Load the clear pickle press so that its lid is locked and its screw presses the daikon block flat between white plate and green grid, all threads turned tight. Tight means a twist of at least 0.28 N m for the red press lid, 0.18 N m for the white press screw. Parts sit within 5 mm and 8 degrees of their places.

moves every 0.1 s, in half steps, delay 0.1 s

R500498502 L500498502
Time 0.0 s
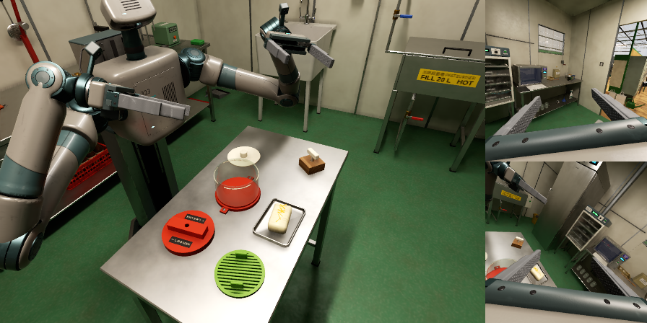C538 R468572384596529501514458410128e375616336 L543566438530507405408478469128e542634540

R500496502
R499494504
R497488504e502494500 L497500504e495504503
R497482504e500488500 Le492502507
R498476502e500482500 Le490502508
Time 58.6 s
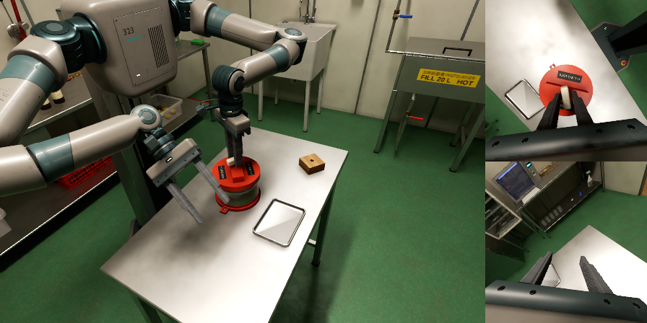C538 R479628363559567455419551470070e376574338 L488639426500600500447500585030e535572496

hold
hold
hold
L499500504500504500500
L499500504500520500500
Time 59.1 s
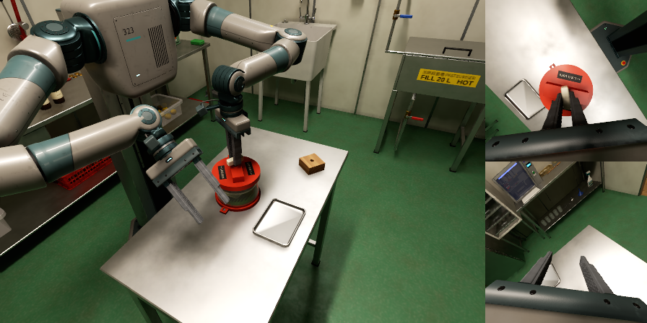C538 R479628363559567455419551470070e376574338 L488639426500600500447500585017e535572496

L499500504500540500500
L499500504500572500500
L499500504500598500500
L499500504500614500500
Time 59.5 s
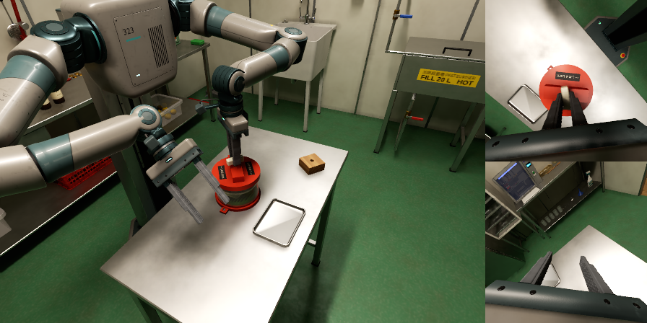C538 R479628363559567455419551470070e376574338 L488639426500600500470500595017e536570496

L499500504500622500500
L499500504500624500500
L499500504500626500500
L499500504500626500500
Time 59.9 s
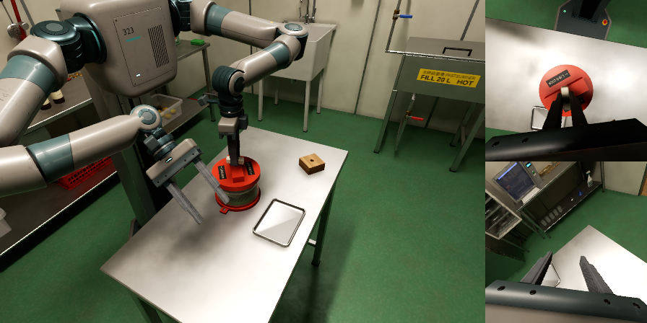C538 R479628363559567455419551470070e376574338 L488639426500600500536500593017e536567496

L499500504500622500500
L499500504500610500500
L499500504500594500500
L499500504500574500500
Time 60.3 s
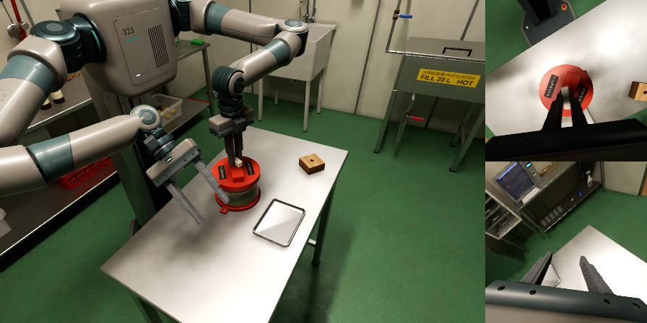C538 R479628363559567455419551470070e376574338 L488640426500600500585500553017e536564495

L499500504500558500500
L499500504500544500500
L499500504500534500500
L499500504500528500500
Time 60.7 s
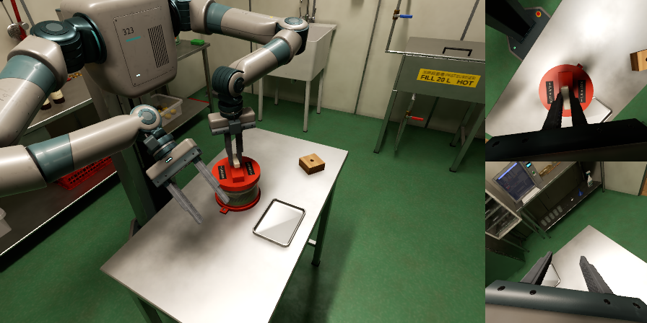C538 R479628363559567455419551470070e376574338 L488640426500600500597500524017e536563495

L501500504500524500500
hold
L500498502500496500500
hold
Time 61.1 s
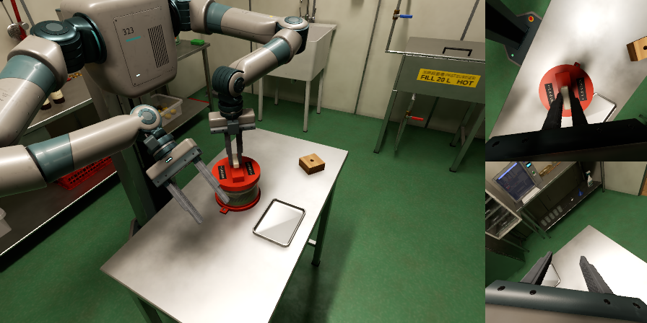C538 R479628363559567455419551470070e376574338 L488640426500600500599500514018e536563495

hold
hold
hold
L500498502500498500519
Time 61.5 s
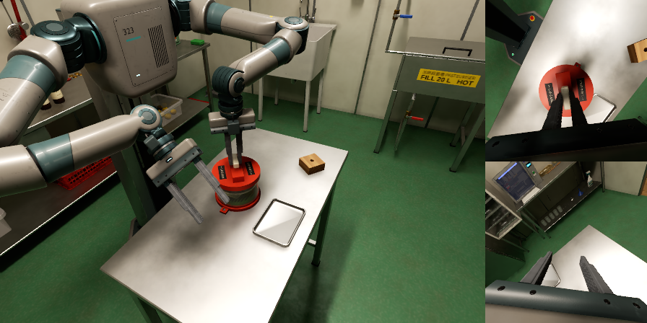C538 R479628363559567455419551470070e376574338 L488640426500600500599500517017e536563495

hold
hold
hold
hold
hold
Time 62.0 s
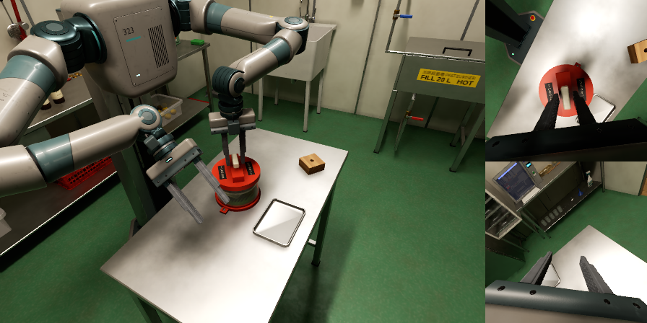C538 R479628363559567455419551470070e376574338 L488640426500600500598500518036e536563495

L499488504
L499464504
L509442508495496497504
L527430518488492489500
L545434530481486484505
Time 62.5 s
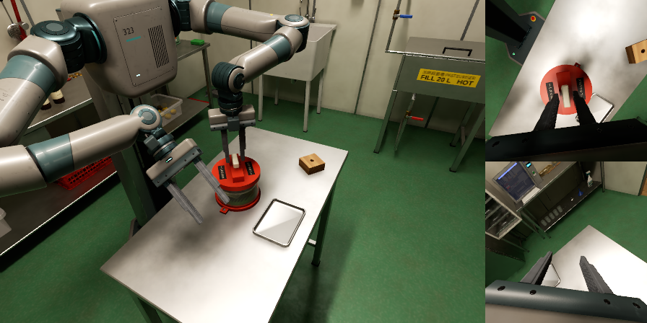C538 R479628363559567455419551470070e376574338 L489634426501600499598499519040e538558497

L561444539474480478500
L570456545470478477505
L576466546468476475500
L576472546466476477505
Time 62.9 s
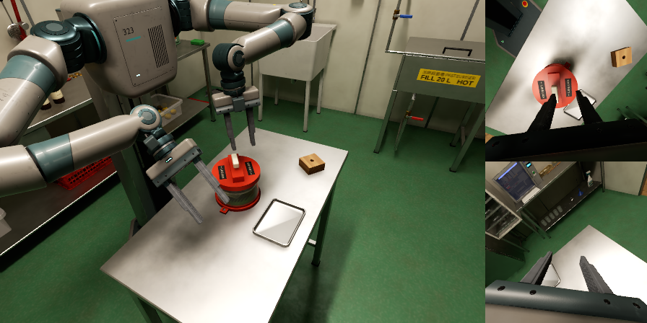C538 R479628363559567455419551470070e376574338 L498626432513598486595491529050e543553509

L576476546464478476500
L576476546464478476505
L576478546464478478500
L574480546463478480505
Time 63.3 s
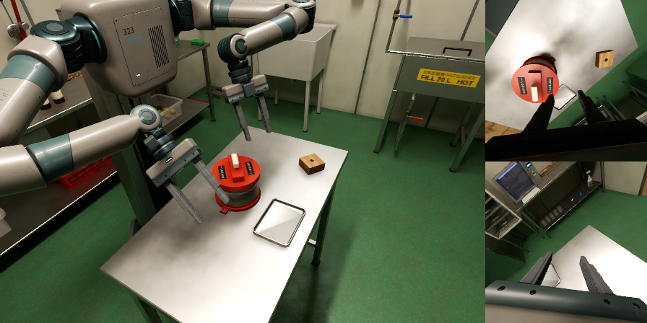C538 R479628363559567455419551470070e375574338 L511622439529591470589486543060e547554525

L573482544461480480500
L570484539463482482503
L564488534465484482500
L556494524468486485500
